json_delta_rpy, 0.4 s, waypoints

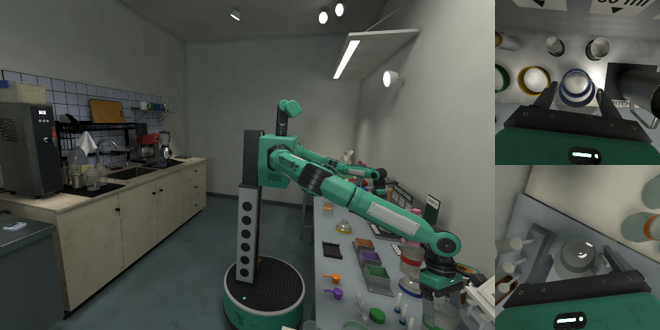R 622 -724 92, 13 -17 -98, -81 -59 0, 102. L 699 114 103, 21 -2 -98, -12 -99 -1, 77. Base. Camera 218 -1373 605, -26 95 -20, 96 27 4

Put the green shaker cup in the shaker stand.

{"right": {"position": {"x": 0.1, "y": -0.1, "z": 0.4}, "grip": 0.61}, "left": {"position": {"x": -0.2, "y": 0.2, "z": -1.6}, "rotation": {"roll": 0.1, "pitch": 0.0, "yaw": 0.0}, "grip": 0.62}, "base": {"forward": 0.0, "left": 0.1, "turn_left": 0.0}}
